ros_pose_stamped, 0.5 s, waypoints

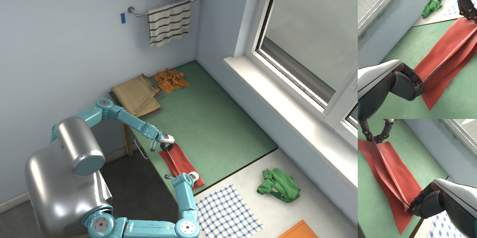R 550 -140 826, -4 -1 -100, 95 29 -5, 0, tips 14 35 125, 21 48 125, 4 51 126. L 559 113 827, -5 1 -100, -98 20 5, 0, tips 16 -39 123, 21 -54 125, 4 -54 124. Base. Camera 111 -658 2218, 35 52 -78, 85 -52 3
right_pose: {position: {x: 0.5501, y: -0.1398, z: 0.8264}, orientation: {x: -0.594, y: -0.804, z: 0.018, w: 0.013}}
right_gripper: {position: 0.0000}
right_thumb: {thumb_x: 0.0136, thumb_y: 0.0350, thumb_z: 0.1251}
right_index: {index_x: 0.0212, index_y: 0.0480, index_z: 0.1249}
right_middle: {middle_x: 0.0044, middle_y: 0.0511, middle_z: 0.1257}
left_pose: {position: {x: 0.5587, y: 0.1131, z: 0.8266}, orientation: {x: 0.632, y: -0.774, z: -0.018, w: 0.016}}
left_gripper: {position: 0.0002}
left_thumb: {thumb_x: 0.0159, thumb_y: -0.0389, thumb_z: 0.1226}
left_index: {index_x: 0.0214, index_y: -0.0538, index_z: 0.1246}
left_middle: {middle_x: 0.0038, middle_y: -0.0544, middle_z: 0.1245}
base: {forward: 0.0000, left: 0.0000, turn_left: 0.000}

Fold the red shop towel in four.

right_pose: {position: {x: 0.5419, y: -0.1412, z: 0.8148}, orientation: {x: -0.594, y: -0.804, z: 0.001, w: 0.001}}
right_thumb: {thumb_x: 0.0162, thumb_y: 0.0487, thumb_z: 0.1212}
right_index: {index_x: 0.0201, index_y: 0.0405, index_z: 0.1227}
right_middle: {middle_x: 0.0047, middle_y: 0.0461, middle_z: 0.1233}
left_pose: {position: {x: 0.5518, y: 0.1135, z: 0.8154}, orientation: {x: 0.633, y: -0.775, z: 0.001, w: 0.001}}
left_gripper: {position: 0.0000}
left_thumb: {thumb_x: 0.0162, thumb_y: -0.0442, thumb_z: 0.1209}
left_index: {index_x: 0.0205, index_y: -0.0494, index_z: 0.1231}
left_middle: {middle_x: 0.0039, middle_y: -0.0543, middle_z: 0.1238}
base: {forward: 0.0000, left: 0.0001, turn_left: 0.000}
